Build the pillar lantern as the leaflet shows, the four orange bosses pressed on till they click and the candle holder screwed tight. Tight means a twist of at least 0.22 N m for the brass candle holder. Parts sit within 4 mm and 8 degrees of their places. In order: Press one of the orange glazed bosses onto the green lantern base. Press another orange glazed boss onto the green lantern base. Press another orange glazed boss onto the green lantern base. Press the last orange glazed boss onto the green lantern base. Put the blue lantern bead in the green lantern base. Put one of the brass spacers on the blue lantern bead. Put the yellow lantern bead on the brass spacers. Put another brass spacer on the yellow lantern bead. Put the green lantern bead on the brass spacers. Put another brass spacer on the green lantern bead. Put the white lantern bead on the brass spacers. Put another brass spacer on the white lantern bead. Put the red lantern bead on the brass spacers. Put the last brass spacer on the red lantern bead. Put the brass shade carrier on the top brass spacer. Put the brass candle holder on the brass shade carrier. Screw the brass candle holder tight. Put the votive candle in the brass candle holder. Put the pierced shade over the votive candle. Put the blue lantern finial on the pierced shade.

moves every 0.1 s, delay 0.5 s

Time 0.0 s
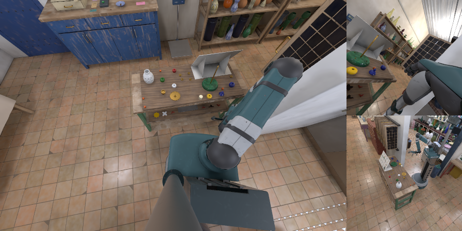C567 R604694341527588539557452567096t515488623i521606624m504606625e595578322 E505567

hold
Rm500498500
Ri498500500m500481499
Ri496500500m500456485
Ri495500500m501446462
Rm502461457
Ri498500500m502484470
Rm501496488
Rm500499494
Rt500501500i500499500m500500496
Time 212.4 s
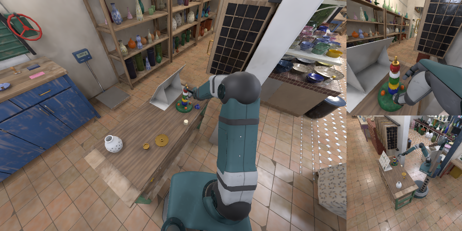C552 R529656413455584529551497586032t516515624i515579625m506544574e544551310 E507552

R471525460498492500500t500502500i500498500m500501500
R471525460499492500500t499499500i499502500m500500501
R471525460499492500500
R471525460499491500500
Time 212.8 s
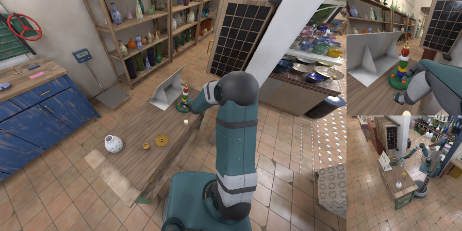C552 R519665397454585525544498590025t516519624i515574625m506543574e541550308 E507552

R471525461499491500500i500501500
R471525461499490500500
R472525461499490499500
R473525462499490500500
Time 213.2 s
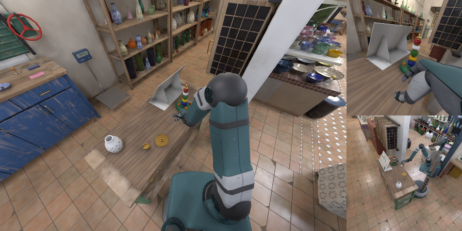C552 R506677378452586517532499595022t515521624i515572625m506544574e533552309 E507552

R475524466499491500500
R482519475500493500500
R489513485500496500500
R494506493500498500500
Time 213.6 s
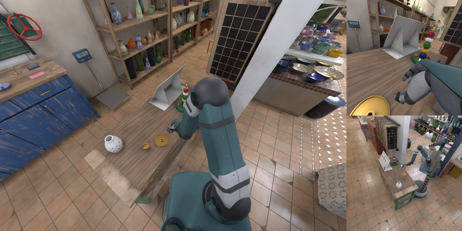C552 R496687363451586511520499598023t515521624i515573625m506543574e527556312 E507552

R497502497
hold
hold
R495503502500499500500
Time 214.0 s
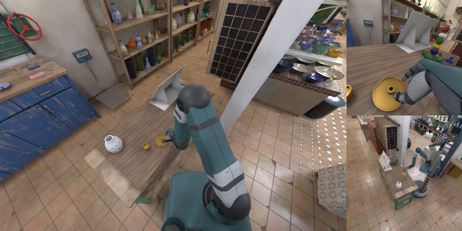C552 R488696350450587505509500600023t515521624i515573625m506543574e517564314 E507552

R491508504t500505500i500496500
R488513505500498500500
R487515506500498500500t500505500i500496500
R491513504t500504500i500496500
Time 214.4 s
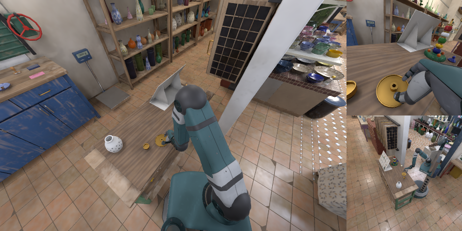C552 R486697349450587504507500600023t515521624i515573625m506543574e515565315 E507552

R496511502t500504500i500496500
R499506500500500500500t500504500i500496500
Rt500501500i500495500
Rt500505499i500494499m500500499
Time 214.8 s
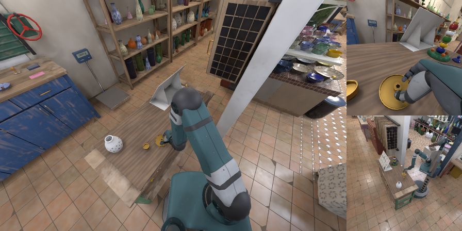C552 R482701351450587503505500600017t515525624i515570625m506543574e513568316 E507552

Rt501511497i502488496m500500497
Rt501509498i502491497
R500500500t501507498i501493498m500500497
Rm500500497
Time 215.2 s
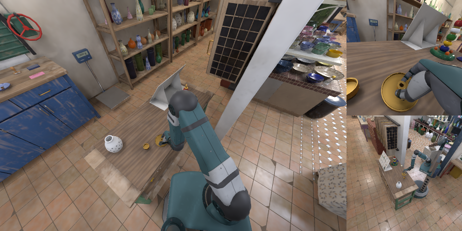C552 R480705351450587502504500600011t515529624i515566626m506543574e510573318 E507552

Rm500500497
Rm500500497
hold
R501499501m500500497
R502493502
R504486505500501500500m500500497
R510476511500503500500
R516468519500506500500t500504499i500496499m500501498
R521465525500507500500t500504499i501496499
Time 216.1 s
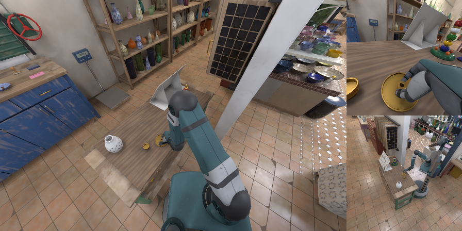C552 R480705351450587502504500600011t515529624i516565625m507544567e510573318 E507552

R519471523500506500500t499498502i499502502m500500511
R510486512t499498502i499502502
R503497504500501500500t499499502i499501502
Rt499503501i500496501
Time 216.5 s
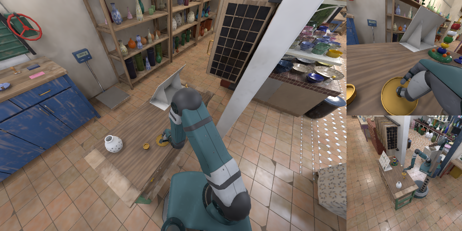C552 R482699354450587503507500600002t516535622i516559624m507544564e514568316 E507552

Rt500504500i501495500
Rt500505500i501493500
Rt500501500i500496500
R503496498t500485500i499515499
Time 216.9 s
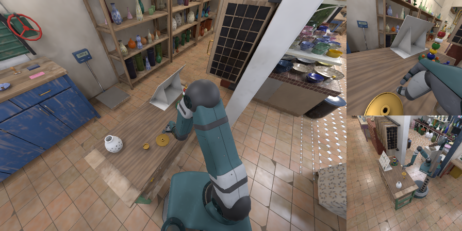C552 R489688363451587507515500599002t515535624i516559625m507543573e522558312 E507552

R506490495500501500500t500482500i499522500
R507491486500500500500i499517499
R506499476499498499500
R499512474499496499500
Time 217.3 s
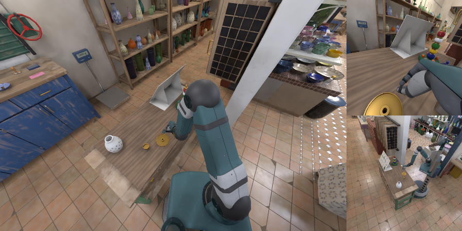C552 R489688363451587508515500599000t515538624i516555626m507544574e522558312 E507552

R490525478500495500500
R489529486
R493523494500498501500
R497513497
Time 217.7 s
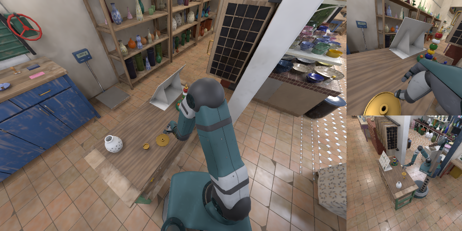C552 R491685358451587508515500599021t515522625i515572626m507544574e523555309 E507552

R499505499
hold
hold
R496503501
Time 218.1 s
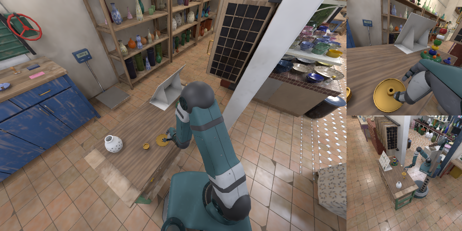C552 R489694351451587505510500600022t515521624i515573625m507544574e518562313 E507552

R491508503500498500500t500506500i500495500
R487513504500498500500
R487515504500498500500t500505500i500495500
R491514503t500505500i500495500
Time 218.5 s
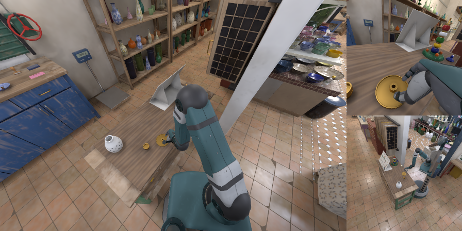C552 R488697350450587505509500600022t515521624i515573625m507544574e516565315 E507552

R496511502500499500500t500504500i500495500
R498506501t500504500i500499500
Rt500506498i501494498m500500499
Rt501513496i502487496m500500497
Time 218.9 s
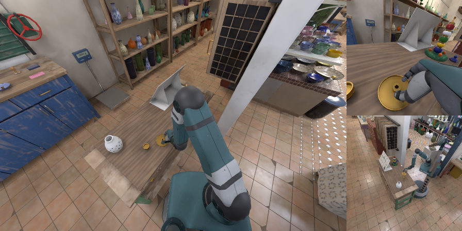C552 R484701351450587503507500600015t515526624i515569625m507544574e513570318 E507552

Rt501518494i503482494
Rt501516495i502485495m500500497
R501500500t501513496i502487496m500500497
Rt500507498i501493498m500500497
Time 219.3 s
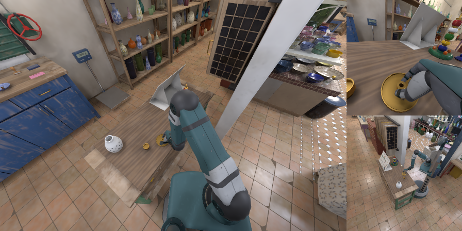C552 R482705352450587503506500600012t515528625i515566626m507544574e511573319 E507552

Rt500506498m500500497
Ri500494498m500500497
Rm500500497
Rm500500497
hold
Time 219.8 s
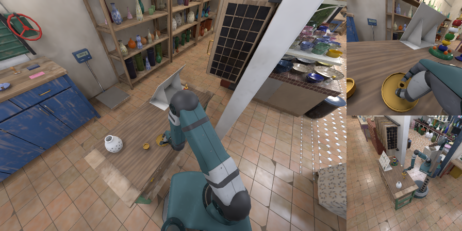C552 R482705352450587503506500600010t516530624i516564625m507544570e511573319 E507552

Ri501493499m500501497
hold
R500498500
R501493502
R504486505500501500500
R510476511500504500500t500507499
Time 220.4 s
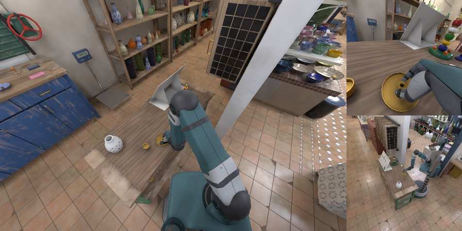C552 R482705352450587503506500600011t516529624i515565625m507544564e511573319 E507552

R516469519500506500500t500503500
R520465525500507500500t500503500i500497499m500500501
R518471523500506500500t499498502i499501502m499498512
R510486512t499499502
